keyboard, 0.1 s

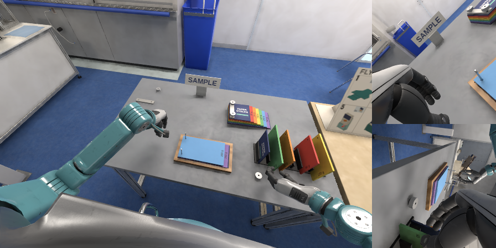R 342 565 205, 18 56 81, -98 0 22, 18, tips 15 30 124, 21 62 125, 4 65 125. L -103 526 373, 0 100 0, -22 0 -98, 29, tips 15 -25 125, 21 -69 125, 4 -69 126. Base. Camera 636, 0 79 61, 100 0 0

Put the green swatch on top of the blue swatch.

R> d2 f1 w10 x5 thumb 0 5 -2 index 0 -3 -2
